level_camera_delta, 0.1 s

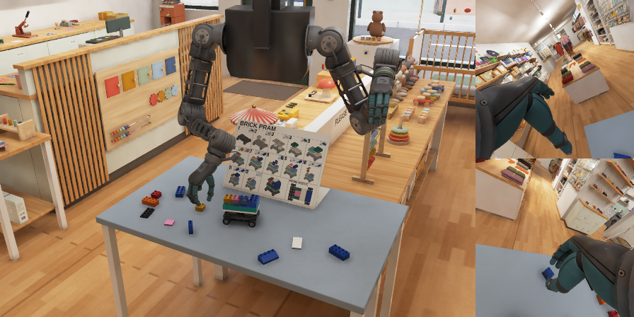R -141 829 1432, 2 100 -4, -83 0 -55, 31, tips 15 24 124, 24 70 126, 7 70 125, -10 40 66. L 399 492 1308, -11 94 -32, 28 34 90, 96, tips 15 12 123, 21 -106 124, 4 -106 125, -13 -107 122. Base. Camera 959, -1 42 91, 100 2 0

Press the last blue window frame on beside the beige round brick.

R473516493501519501500t500500500i500500500m499500500r500500500 L500500500 B500500500
